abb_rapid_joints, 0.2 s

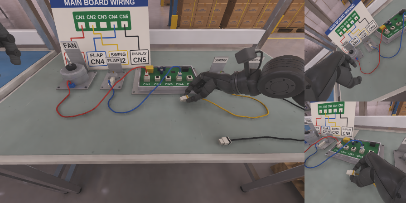R joints 115 62 -85 114 89 -46 63, 568 -127 37, -8 64 -77, 99 12 -1, 5, tips 15 32 124, 16 60 125, 6 44 70, -10 40 61, -21 39 55. L joints 142 61 -68 112 94 -107 51, 468 274 214, 0 0 -100, -100 0 0, 19, tips 15 -23 124, 15 -71 125, 6 -43 74, -10 -41 66, -22 -39 60. Torso joints 74. Base. Head 0 25. Camera 269 0 323, 69 0 -72, 0 -100 0
T_ROB_R: MoveAbsJ [115.4,61.7,-84.7,114.4,89.1,-45.8,62.8], vmax, fine, tool0;
T_ROB_R: g_MoveTo 5.0;
T_ROB_R: Set_thumb [15.3,32.2,124.4];
T_ROB_R: Set_index [15.6,60.4,125.4];
T_ROB_R: Set_middle [6.3,44.0,69.5];
T_ROB_R: Set_ring [-9.7,40.0,61.3];
T_ROB_R: Set_little [-20.7,39.5,55.3];
T_ROB_L: MoveAbsJ [142.3,61.0,-67.8,112.0,93.7,-107.0,51.2], vmax, fine, tool0;
T_ROB_L: g_MoveTo 18.9;
T_ROB_L: Set_thumb [14.7,-23.2,124.3];
T_ROB_L: Set_index [15.1,-71.0,125.1];
T_ROB_L: Set_middle [6.0,-43.2,73.7];
T_ROB_L: Set_ring [-9.7,-40.7,66.4];
T_ROB_L: Set_little [-21.6,-38.9,59.5];
Set_torso [74.3];
Set_base [0.0,0.0,0.0];
Set_head [0.0,25.0];

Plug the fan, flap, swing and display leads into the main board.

T_ROB_R: MoveAbsJ [124.4,55.2,-86.1,111.5,87.7,-57.6,65.9], vmax, fine, tool0;
T_ROB_R: g_MoveTo 0.0;
T_ROB_R: Set_thumb [16.3,41.2,121.4];
T_ROB_R: Set_index [16.8,52.3,122.9];
T_ROB_R: Set_middle [6.3,44.0,66.5];
T_ROB_R: Set_ring [-9.8,40.0,59.0];
T_ROB_R: Set_little [-20.7,39.5,53.3];
T_ROB_L: MoveAbsJ [142.1,61.0,-67.9,112.1,93.7,-106.9,51.2], vmax, fine, tool0;
T_ROB_L: g_MoveTo 18.8;
T_ROB_L: Set_thumb [14.9,-22.8,124.3];
T_ROB_L: Set_index [14.8,-70.8,124.9];
T_ROB_L: Set_middle [6.0,-43.3,73.8];
T_ROB_L: Set_ring [-9.7,-40.7,66.5];
T_ROB_L: Set_little [-21.4,-39.0,59.6];
